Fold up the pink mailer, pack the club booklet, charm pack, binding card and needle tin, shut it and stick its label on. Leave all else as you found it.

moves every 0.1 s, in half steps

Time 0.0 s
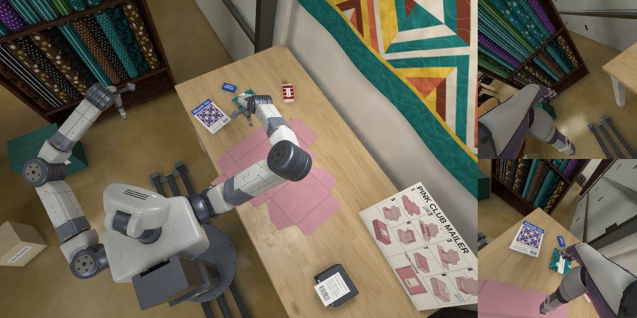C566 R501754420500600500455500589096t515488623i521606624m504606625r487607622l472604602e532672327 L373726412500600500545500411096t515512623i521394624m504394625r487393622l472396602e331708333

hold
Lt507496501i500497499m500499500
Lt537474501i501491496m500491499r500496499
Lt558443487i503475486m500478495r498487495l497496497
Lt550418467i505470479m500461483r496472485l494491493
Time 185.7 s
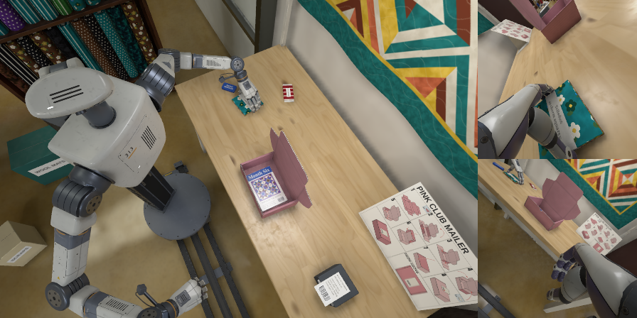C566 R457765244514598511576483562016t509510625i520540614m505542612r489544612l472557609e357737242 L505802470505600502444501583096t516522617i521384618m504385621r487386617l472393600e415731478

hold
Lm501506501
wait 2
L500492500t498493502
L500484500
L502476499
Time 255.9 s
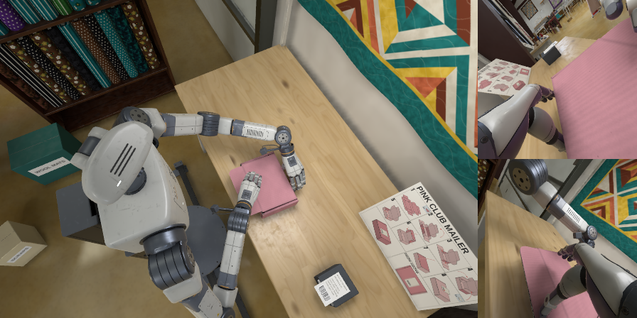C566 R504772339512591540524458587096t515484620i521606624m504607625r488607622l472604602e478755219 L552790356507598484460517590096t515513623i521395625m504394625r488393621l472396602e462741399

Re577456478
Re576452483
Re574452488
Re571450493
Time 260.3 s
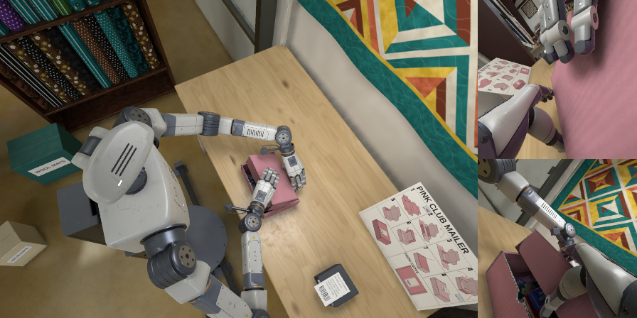C566 R521770344524579557531438572096t512482620i521606624m504607625r488607622l472604602e507736217 L552791356507599484459517590096t515512623i522392624m504394625r488393621l472396602e462741399

Rt499502501
Li501500500
Rt500502500 Li501500500
hold
Li501500500
Rt500502501 Li501500500
hold
Li501500500
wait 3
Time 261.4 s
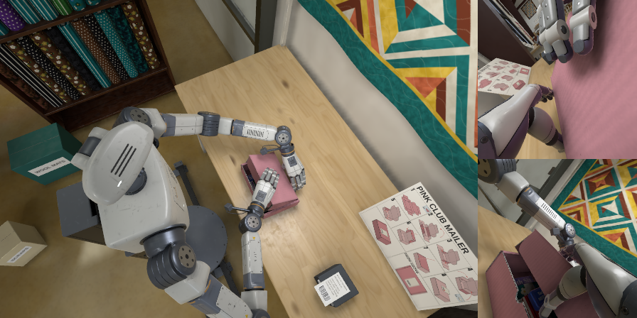C566 R522770344524579557531438572096t515482619i521606624m504607625r488607622l472604602e507735216 L552791356507599484459517590096t515512623i521394624m504394625r488393621l472396602e462741399

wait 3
Lt501499500
R500500500500500500500
hold
Li501500500
Li501501500
Li501502500
hold
Li500502501
Li500505502
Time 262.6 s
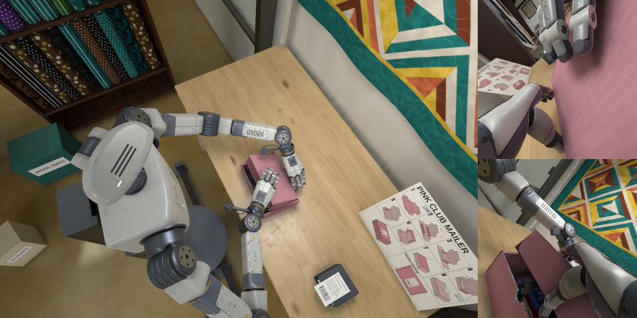C566 R522770344524579557531438572096t515482619i521606624m504607625r488607622l472604602e507735216 L552791356507599484459517590096t515511623i521397624m504394625r488393621l472396602e462741399

Lt500499499
R501500502 Lt501498500i501504501
Lt501498500i501502500
Lt500501501
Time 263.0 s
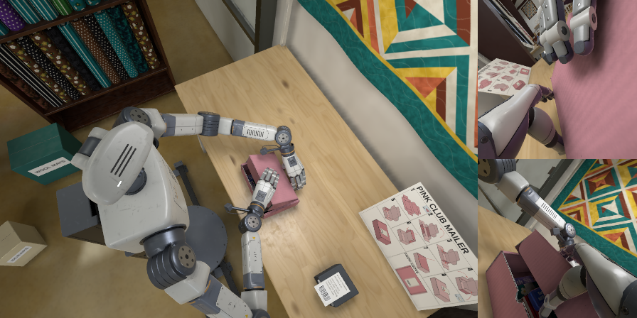C566 R522770344524579557531438572096t515482619i521606624m504607625r488607622l472604602e507735217 L552790356507598484459517590096t516509623i520401626m504394625r488393621l472396602e462741399

Lt499502500i501502500
hold
Rt498503501 Lt500501500i501502501
hold
Li501503501
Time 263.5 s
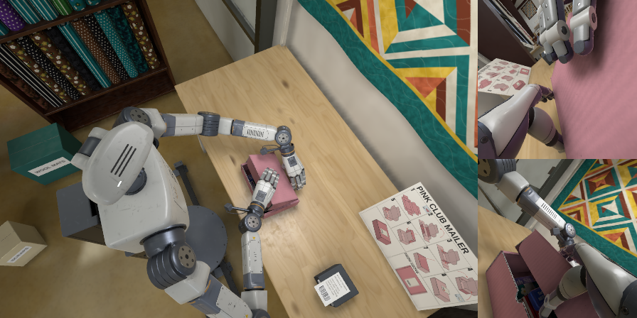C566 R522770344524579557531438572096t515482619i521606624m504607625r488607622l472604602e507735217 L552790356507598484459517590096t515512623i520402626m504394625r488393621l472396602e462741399

Li501504501
R504504505494500502500 Lt501500500
R505512511481500508500 Li502503501
R507518517470500511500
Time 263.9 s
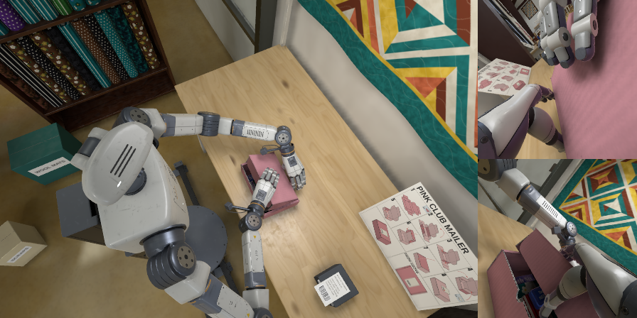C566 R522770344523580555532440574096t514482619i521606624m504607625r488607622l472604602e510734218 L552790356507598484459517590096t515513623i520404627m504394625r488393621l472396602e462741399

R502522514463500516500 Lt501499499i502501500
R493522511463500516500e565450553 Lt500499500i501500500
R485520505465498515500
R480518502468498512500t500502501 Lt501501500i501499499
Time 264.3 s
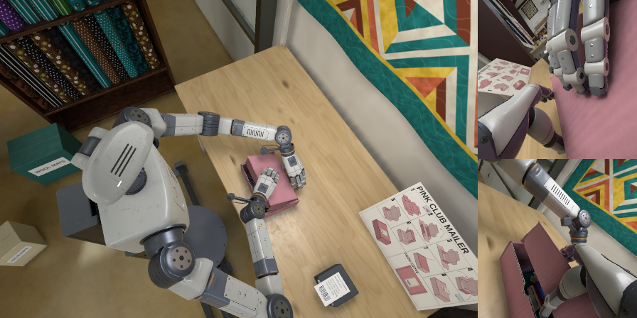C566 R521775346514593533537464586096t514482619i520608623m504607625r488607622l472604602e522725228 L552790356507598484459517590096t515512623i521404627m504394625r488393621l472396602e462741399

R479516498470498511500 Lt500501500i501500500
R476514497476498510500i501497502 Li501499500
R475512495480498508500i502496502 Lt499500500
R475512495483498507500t498502501i502495502
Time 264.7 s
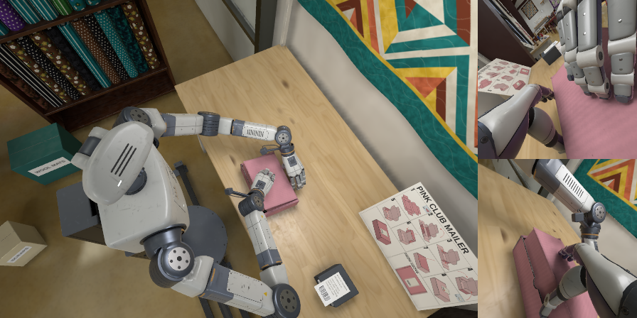C566 R516778344507598518538481590096t514483620i520607623m504607625r488607622l472604602e526722234 L552790356507598484460517590096t515513623i521403626m504394625r488393621l472396602e462741399

R482516495485500507500t500503503
R484524497485500507500t501504503i501496501
R491530499485500507500
R494528500487498506500 Li500499499
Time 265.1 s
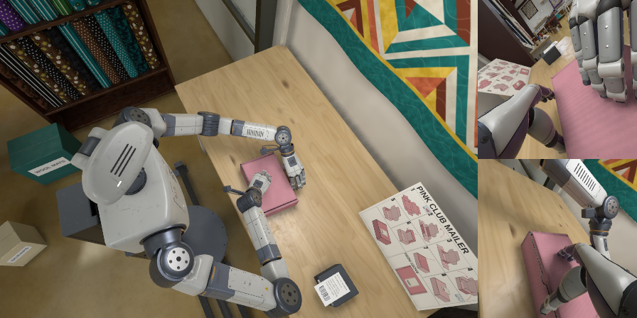C566 R513782343503600509539491592096t514488623i522603625m504608625r488607622l472604602e527722238 L552790356507598484460517590096t515512623i522403626m504394625r488393621l472396602e462741399

Rm501497500
R497512499494500502500i499502500m501497501 Li499500500
R499512498i499503500 Li499501501
Rm502496502 Li500502501
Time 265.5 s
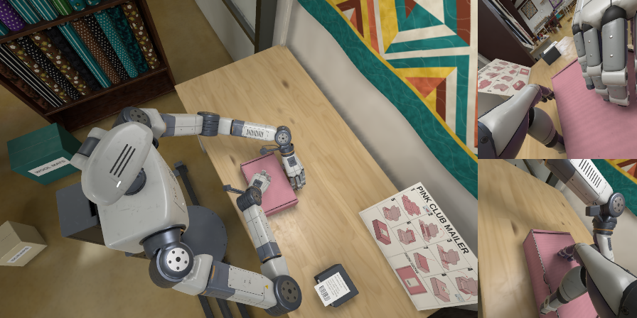C566 R513783343503600507539493592096t515488623i521605624m503609624r488607622l472604602e528722239 L552790355507598484460517590096t515512623i521403626m504394625r488393621l472396602e462741399

Rm502495503 Li500497499
Li501492498
Rm502494502 Li501490497
Rm502494502 Li501492497
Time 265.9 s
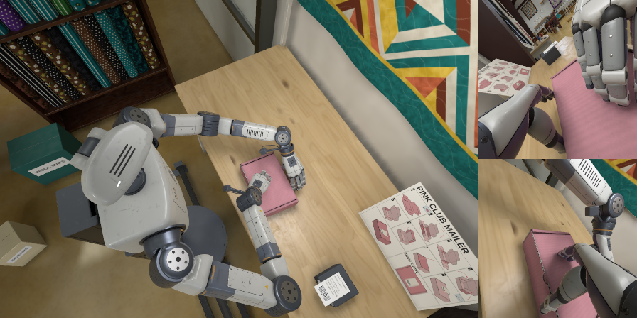C566 R513783343504600507539492592096t515488623i521604625m503608625r488607622l472604602e527722239 L552790355507598484460517590096t515512623i521397625m504394625r488393621l472396602e462741399

Li500495498
Rm502494502
Rm502494502 Li500500501
Rm502493502 Li500502501
hold
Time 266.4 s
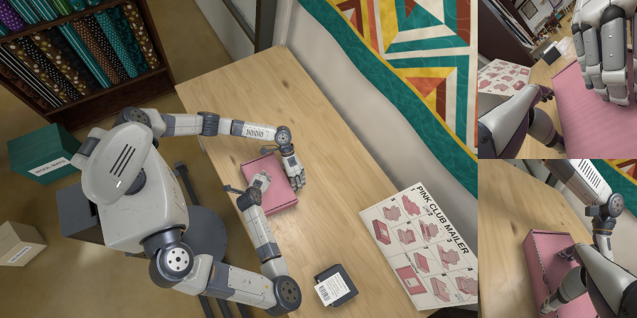C566 R513783344504600507539492592096t515488623i521604625m504608625r488607622l472604602e527722239 L552790355507598484460517590096t515512623i521392623m504394625r488393621l472396602e462741399

hold
Rm502492502
hold
hold
Rm502491502
hold
hold
hold
Rm502491503
hold
Rm502490503
hold
Rm502490502
hold
hold
hold
Rm502490501
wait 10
R494488495m502490502 L517490507
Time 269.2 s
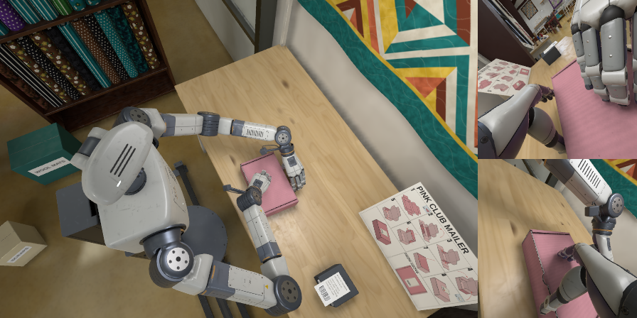C566 R513782344504600507539492592096t515488623i521604625m504607625r488607622l472604602e528722239 L552790356507598484460517590096t515512623i521394624m504394625r488393621l472396602e462741399

R492464496e516472503 L529478512
R495442497 L531452511
R497438499m499505499 L516434505
R497458499m498508499 L505418503e508472527
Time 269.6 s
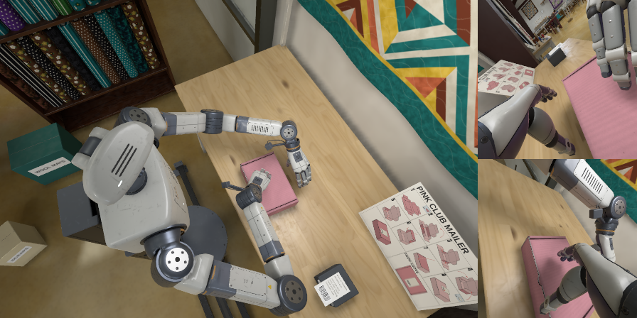C566 R512773343502600505539495592096t515488623i521604625m506600626r488607622l472604602e530717240 L557781357507598484460517590096t515512623i521394624m504394625r488393621l472396602e466736399

Rm498508499 L501420502
R498496501 L500444500
R500500500
hold
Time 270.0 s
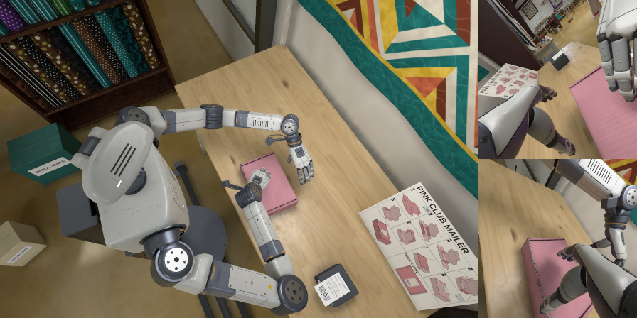C566 R512771343502600505539495592096t515488623i521604625m504606626r488607622l472604602e531716240 L557771358507598484460517590096t515512623i521394624m504394625r488393621l472396602e467733403

hold
L500500500
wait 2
B500496501
B501484504
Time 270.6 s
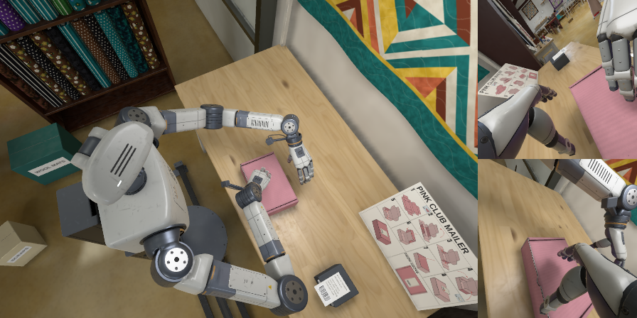C566 R512771343502600505539495592096t515488623i521604625m504606626r488607622l472604602e531716239 L557771358507598484460517590096t515512623i521394624m504394625r488393621l472396602e467733403

B503468509
B503453513
B503445515
B503440516
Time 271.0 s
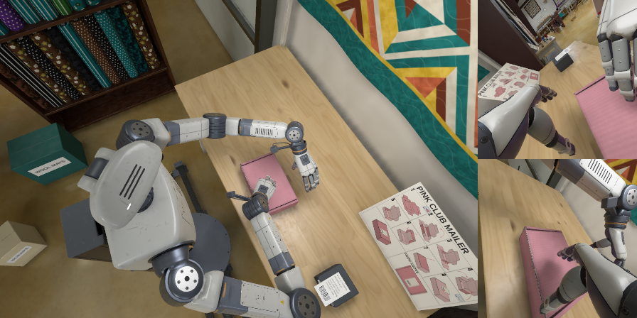C566 R518772331502600505536495593096t515488623i521604625m504606626r488607622l472604602e540716228 L563771347508598484457518588096t515512623i521394624m504394625r488393621l472396602e471733389

B502443515
B501450514
B501463511
B500478506
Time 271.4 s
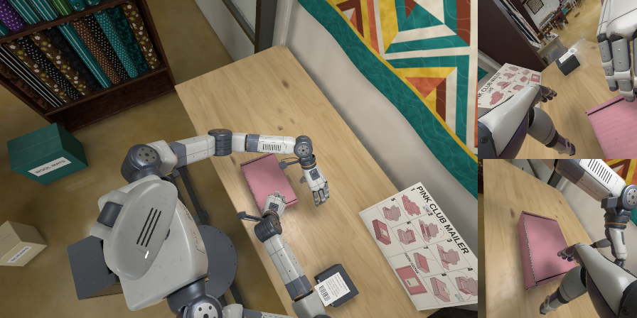C566 R526771315502600505532495595096t515488623i521604625m504606626r488607622l472604602e552716214 L570771333508599485453517587096t515512623i521394624m504394625r488393621l472396602e477733373

hold
hold
hold
hold
